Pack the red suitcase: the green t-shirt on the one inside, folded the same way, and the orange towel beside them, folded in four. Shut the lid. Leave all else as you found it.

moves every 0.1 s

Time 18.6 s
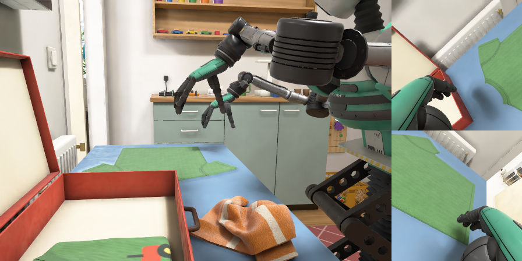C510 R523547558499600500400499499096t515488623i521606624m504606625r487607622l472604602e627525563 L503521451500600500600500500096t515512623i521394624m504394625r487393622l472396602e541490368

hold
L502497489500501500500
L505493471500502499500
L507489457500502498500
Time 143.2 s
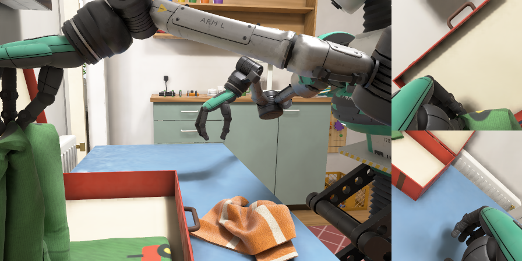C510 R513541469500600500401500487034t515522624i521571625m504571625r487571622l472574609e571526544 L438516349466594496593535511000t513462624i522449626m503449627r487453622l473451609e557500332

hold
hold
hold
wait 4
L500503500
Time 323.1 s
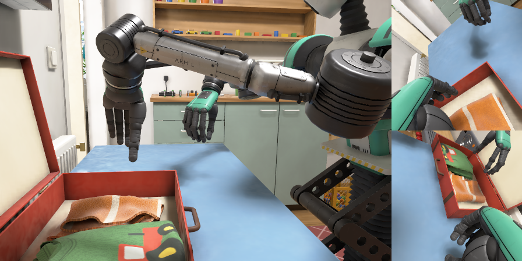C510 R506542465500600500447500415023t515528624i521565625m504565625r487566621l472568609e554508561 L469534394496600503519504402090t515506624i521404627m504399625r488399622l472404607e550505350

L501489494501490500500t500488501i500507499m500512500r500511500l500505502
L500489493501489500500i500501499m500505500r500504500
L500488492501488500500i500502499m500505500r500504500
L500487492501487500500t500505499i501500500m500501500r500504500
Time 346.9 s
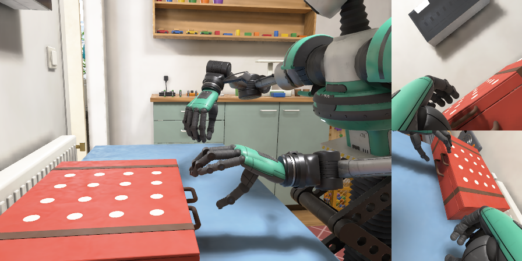C510 R506542465500600500447500415023t515528624i521565625m504565625r487566621l472568609e554509561 L507551387422562499562578500070t515495624i521411625m504411625r488410621l472409609e604512322

L505492498498509489500
L504492498498510488500
L504491498498511488500
L504491498498511487500l500501500
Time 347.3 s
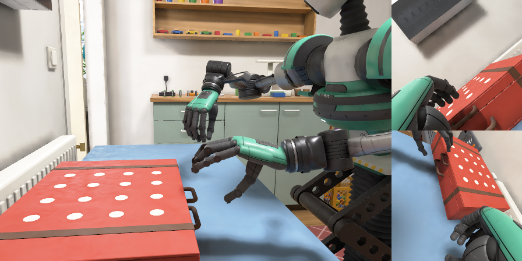C510 R506542465500600500447500415023t515528624i521565625m504565625r487566621l472568609e554509561 L509548387433574507573567488070t515495624i521411625m504411625r488410621l472408608e609500319

L504491498498511487500
L504491499499511487500l501501501
L504491499498511487500l501501501
L504491499498511487500
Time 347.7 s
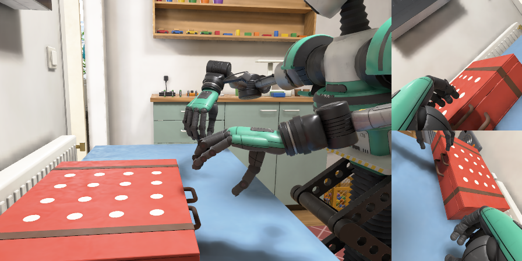C510 R506542465500600500447500415023t515528624i521565625m504565625r487566621l472568609e554509561 L511545387449585514581552475070t515495624i521411625m504411625r488410621l473409609e614491319

L504490499497511487500l500499500
L505491500496512488500
L506491502495512489500
L505491503494511489500
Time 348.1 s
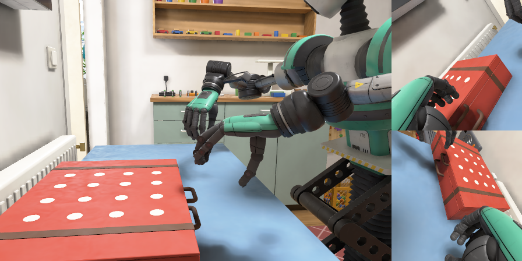C510 R506542465500600500447500415023t515528624i521565625m504565625r487566621l472568609e554509561 L513542387465593515583538459070t515495624i521411625m504411625r488410621l473408608e616487319

L506492504494511490500
L506493505495511490500
L506493504495510491500
L505493505495509491500
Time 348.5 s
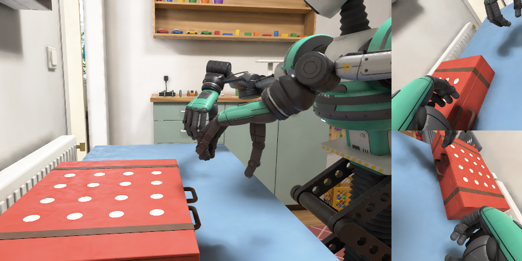C510 R506542465500600500447500415023t515528624i521565625m504565625r487566621l472568609e554509561 L516539388480597511580523445070t515495624i521411625m504411625r488410621l473408608e613489319

L505494505495509492500
L505494505496508492500
L504494504496507493500
L503495503497506494500
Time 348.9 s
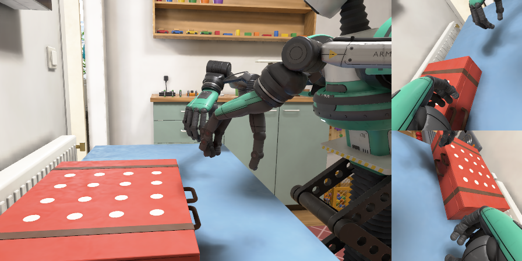C510 R506542465500600500447500415023t515528624i521565625m504565625r487566621l472568609e554509561 L518537390491599507576512436070t515495624i521411625m504411625r488410621l473408608e608495319

L503497502498505496500
L502498501
hold
hold
hold
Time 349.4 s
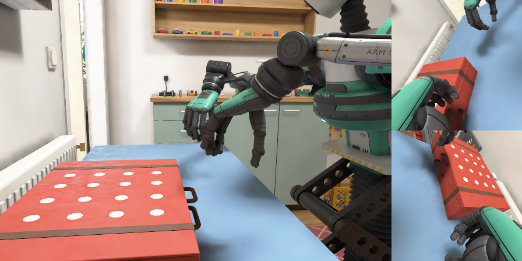C510 R506541465500600500447500415023t515528624i521565625m504565625r487566621l472568609e554509561 L519536390493600506574509433070t515495624i521411625m504411625r488410621l473408608e605497319

R501499502t500494500i500506500m500506500r500507500l500507500
R503498504t500488500i500512500m500512500r500512500l500511500
R504498505t500484500i500516500m500516500r500516500l501513500
R503498505t500483500i500517500m500517500r500517500l501514500
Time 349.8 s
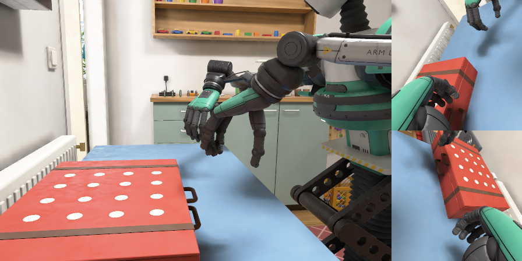C510 R507541466500600500447500415050t515515624i521579625m504579626r487580622l473580609e555508562 L519536390493600506574509433070t515495624i521411625m504411625r488410621l473408608e605497319

R503498505t500487500i500513500m500513500r500513500l501510500
R503498506i500507500r500507500
R503498506
R503498505l500501500
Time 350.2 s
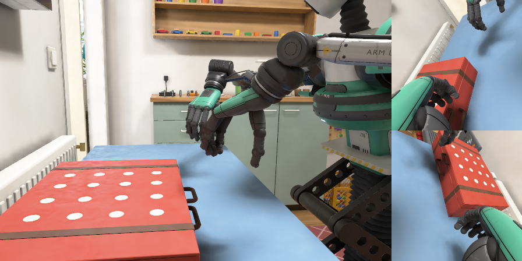C510 R508540468500600500447500415070t515504624i521589625m504589625r487590622l473588609e557506563 L519536390493600506574509433070t515495624i521411625m504411625r488410621l473408608e605497319

R502499503
Rl500501500
Rl499502499
hold
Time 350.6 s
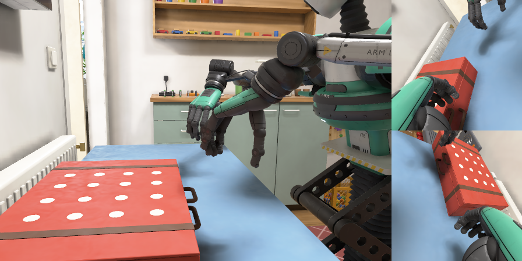C510 R508540469500600500447500415070t515504624i521589625m504590625r487590622l473590609e558505564 L519536390493600506574509433070t515495624i521411625m504411625r488410621l473408608e605497319

hold
hold
hold
hold
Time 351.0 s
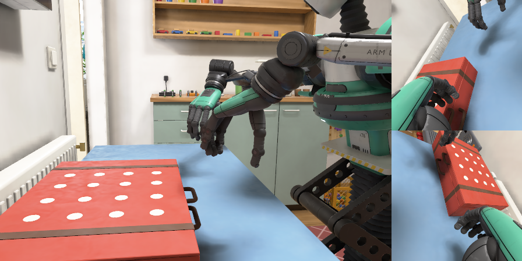C510 R508540469500600500447500415070t515504624i521589625m504590625r487590622l473588610e558505564 L519536390493600506574509433070t515495624i521411625m504411625r488410621l473408608e605497319

hold
hold
hold
hold
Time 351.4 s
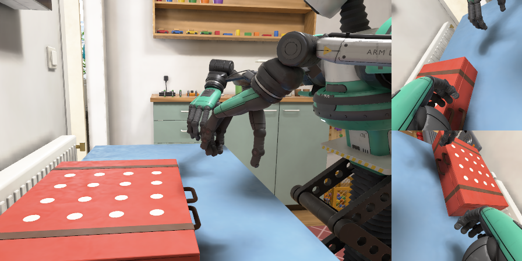C510 R508540469500600500447500415070t515504624i521589625m504590625r487590622l473588610e558505564 L519536390493600506574509433070t515495624i521411625m504411625r488410621l473408608e605497319

done
